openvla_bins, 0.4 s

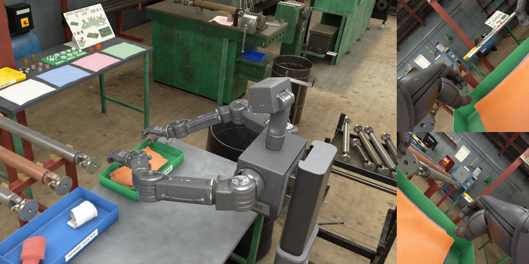R -254 44 1961, -51 62 60, -79 -62 -2, 23, tips 12 22 104, 18 57 105, 3 57 105, -11 57 103, -23 59 92. L -367 139 1795, -42 55 72, 63 75 -20, 23, tips 13 -22 104, 17 -57 105, 3 -57 105, -11 -57 102, -23 -59 91. Base. Camera 2010, 6 -85 -53

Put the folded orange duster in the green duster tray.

153 109 113 121 135 102 71 128 128 128 128 128 128 128 128 128 128 128 128 128 128 128 144 117 98 108 144 113 72 128 128 128 128 128 128 128 128 128 128 128 128 128 128 128 128 128 128
